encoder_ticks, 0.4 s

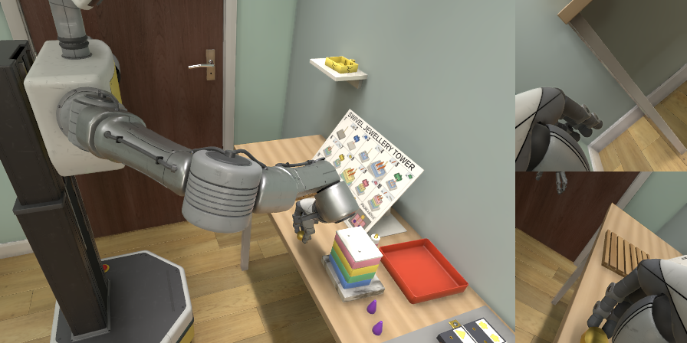R joints 73 82 -90 102 133 -46 -71, 559 -367 869, 1 0 -100, 13 99 1, 21, tips 15 30 134, 26 68 135, 7 67 135, -11 47 60. L joints -50 11 -12 134 1 -40 0, 246 310 668, 13 5 -99, -99 5 -13, 104, tips 9 10 133, 25 -112 135, 7 -113 135, -11 -113 131. Torso joints 693. Base. Camera 182 -943 1550, 30 76 -58, 94 -33 6
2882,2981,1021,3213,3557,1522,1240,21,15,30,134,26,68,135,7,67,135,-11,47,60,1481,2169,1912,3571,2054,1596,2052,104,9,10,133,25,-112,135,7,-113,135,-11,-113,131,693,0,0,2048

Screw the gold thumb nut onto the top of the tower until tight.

2874,2973,1045,3169,3590,1364,1057,6,16,46,129,24,60,133,6,59,132,-11,47,60,1481,2169,1912,3571,2054,1596,2052,104,9,10,133,25,-112,135,7,-113,135,-11,-113,131,694,0,0,2048
